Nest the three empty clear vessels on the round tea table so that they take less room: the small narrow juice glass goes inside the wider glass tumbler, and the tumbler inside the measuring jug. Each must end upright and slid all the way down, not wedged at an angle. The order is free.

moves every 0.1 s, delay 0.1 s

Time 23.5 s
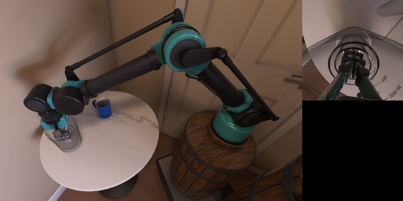C544 R416653341500600500594500534000

R501447500500500500540
R501445499500500501540
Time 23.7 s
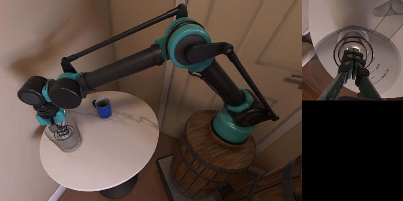C544 R416644341501600500594500534000

R502445499500500501540
R509446500501500500540
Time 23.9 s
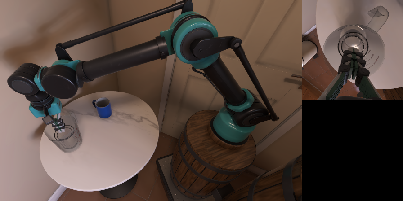C544 R416632341500600500594500534000

R516449501501500500540
R518457501500500501540
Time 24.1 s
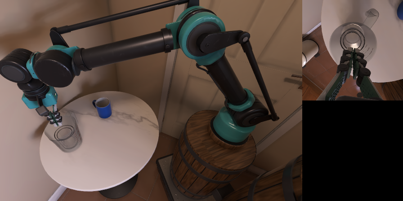C544 R417621341501600500594499534007

R516467502500500501540
R510481501500500500540
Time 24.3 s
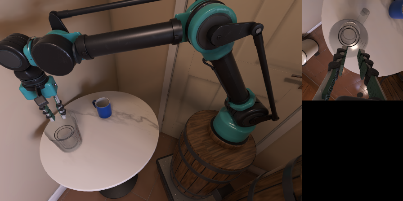C544 R421611341500600500594500534033

R505493500500500500540
R501499500500500500540
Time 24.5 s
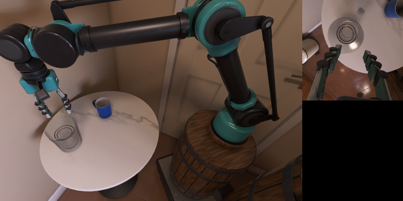C544 R423607342500600500594500534061

R501499500500500500540
R501498500500500500527
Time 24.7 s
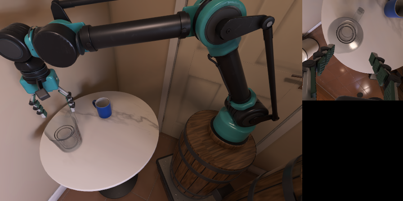C544 R423607342500600500594500534090

hold
hold
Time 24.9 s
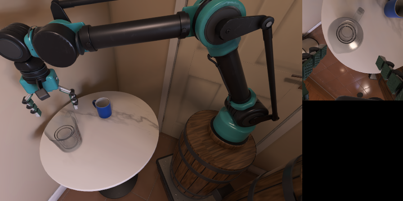C544 R423607342500600500594500534116

hold
hold
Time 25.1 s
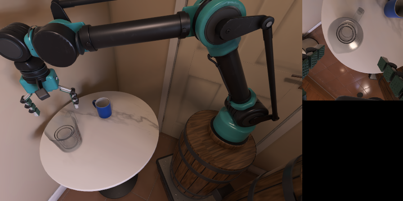C544 R423607342500600500594500534116

hold
hold
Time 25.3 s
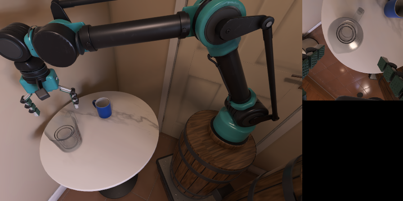C544 R423607342500600500594500534116

hold
hold
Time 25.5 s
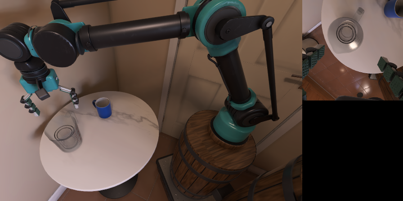C544 R423607342500600500594500534116

hold
hold
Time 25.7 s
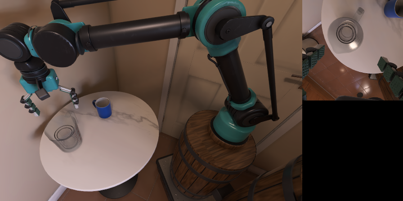C544 R423607342500600500594500534116

done
